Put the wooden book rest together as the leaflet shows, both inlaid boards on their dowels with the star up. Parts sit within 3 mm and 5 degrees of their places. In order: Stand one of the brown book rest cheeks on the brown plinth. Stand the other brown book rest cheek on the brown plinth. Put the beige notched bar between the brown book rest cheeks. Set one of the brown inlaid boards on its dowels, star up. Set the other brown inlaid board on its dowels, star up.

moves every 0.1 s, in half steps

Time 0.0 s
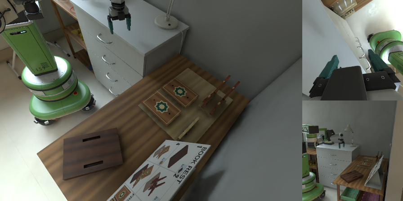C556 R466637462500600500411500454094e387589482

hold
R493500492500504500500
R486502481498508501500
R473502463497514505500
R461504446497522508500
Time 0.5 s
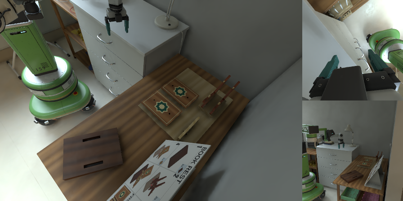C556 R462638457497600499408497461094e386590483

R453506430495528510500e493506504
R448508418494532511500e498508501
R450510408494536511500e513512494
R456514400494536511500e525512486
R462520398494536511500e533496480
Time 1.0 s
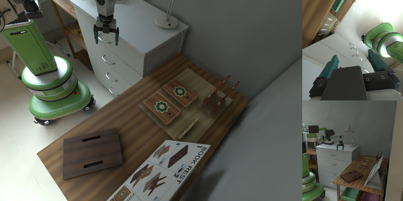C556 R449641433487599496401487492094e388592482

R469518397494534511500e543490473
R474516396494534511500e551496467
R480522394494534511500
R484524395494532511500
R489520396492530509500
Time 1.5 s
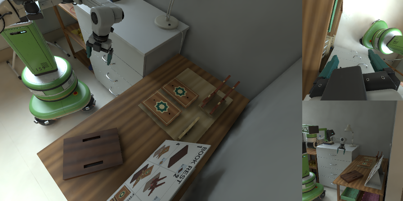C556 R443647405477597497405478524094e402593472

R492524396492530509500e567518437
R494524395495530510500
R496522395495530510500
R501522394494530508500
R505520395494528508500e555520410
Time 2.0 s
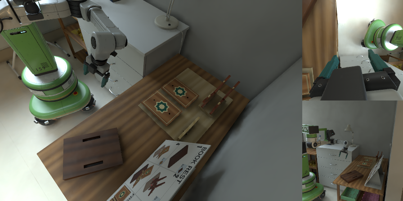C556 R442653376467595500418472550094e420600451

R505520395494528508500e551520403
R505522395495528507500e545538396
R505522395495528507500e536546392
R508518396494528508500e529530390
R509518397494528508500e525508388
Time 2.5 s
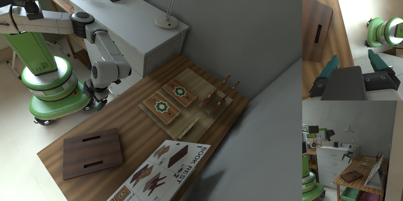C556 R444659348460591505437469571094e431608423

R511516396495528507500e519496384
R511514396494528505500
R511512403494526505500
R512512416494522505500
R509508434495516504500
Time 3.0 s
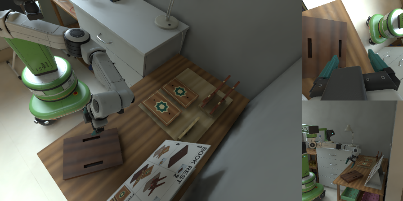C556 R447662323456589511458469585094e433608391

R506506455498512501500
R503504476
R502500490499502498500
hold
hold
hold
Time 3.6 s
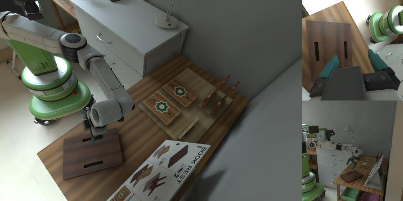C556 R447663318456589512461469587094e431608382

hold
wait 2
R500494500e500488503
R500484500e500480500
R500472500e500472500
R498466501e500466500
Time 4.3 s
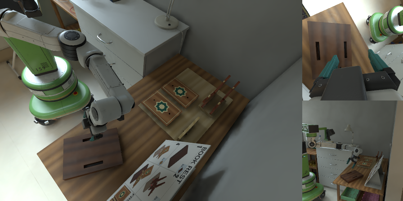C556 R447660318456589512461469587094e431604382

R498456501e500458500
R500448500e500452500
R500444500e502452499
R500450500e500456500
R500456500e500458500
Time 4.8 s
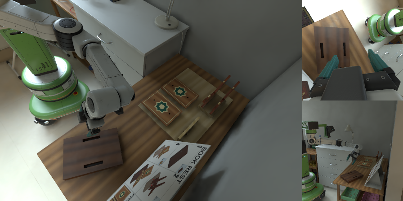C556 R447647318456589512461469587094e431592382

R498462501e500460500
R498458501e500456500
R500454500e499454498
R500454500e500454497
R500456500e499456498
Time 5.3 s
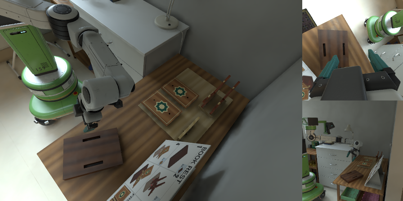C556 R447635318456589512461469587094e431580382

R500454500e500456500
R500454500e500456500
R498456501e500456500
R498454501e500454500
R500454500e499454498
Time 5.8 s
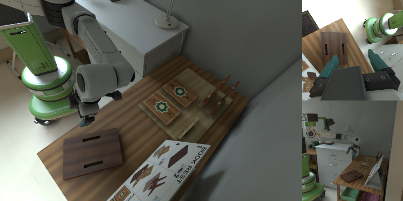C556 R447623318456589512461469587094e431568383

R500454500e500454497
R499456498e499456498
R497454500e500454500
R500454500e500454500
R501460502e499458498
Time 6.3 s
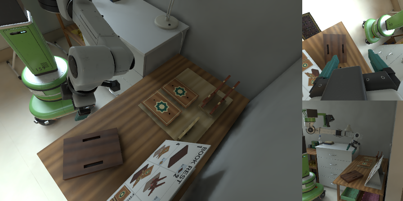C556 R447611318456589512461469587094e431556382

R500470500e499464498
R497480500e500478500
Re502490499
hold
hold
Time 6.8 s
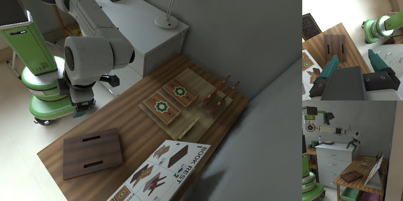C556 R447606318456589512461469587094e431551382

hold
B503501502
B506501506
R503500500 B509502509
B513503511
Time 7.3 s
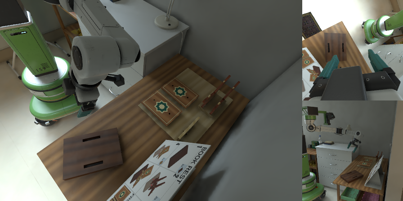C556 R450606319456589511460469586094e434551383

B516503513
B518504516
B521504519
B524505522
B527506524
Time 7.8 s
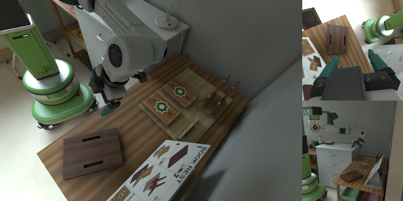C556 R467606320455589509455469584094e448550383

B529506526
B531507528
B533507529
B534508531
B535508532
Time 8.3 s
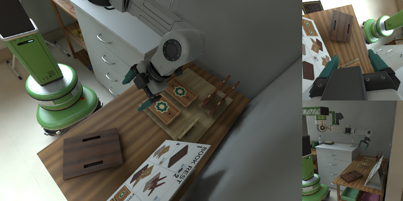C556 R497606326455589503445469578094e469550386

B536508533
B537509534
B538509534
B538508534
B538508533
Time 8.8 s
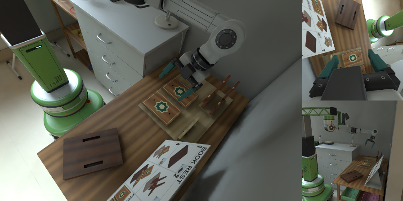C556 R529606337454589497435469570094e494550393

B537508533
B536508533
B536508532
B534508531
B532508529
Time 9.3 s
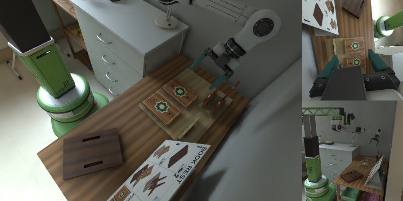C556 R559606352455589491427469561094e516550403

B531507527
B529506526
B526505524
B524505521
B521505519
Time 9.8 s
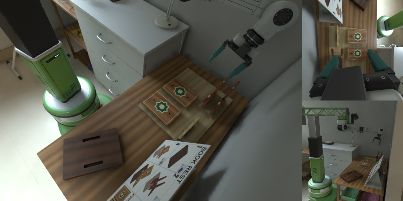C556 R580606365456589487421469554094e533550412

B518504516
B516503514
B512502511
B509502508
B506502505
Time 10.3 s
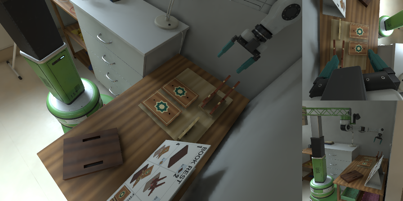C556 R590606373457589485419469550094e541550417

hold
hold
hold
hold
hold
E499500
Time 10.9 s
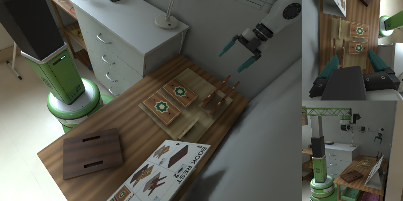C556 R591606374457589485419469550094e542550417

E485502
E458505
E424508
E394512
E376514
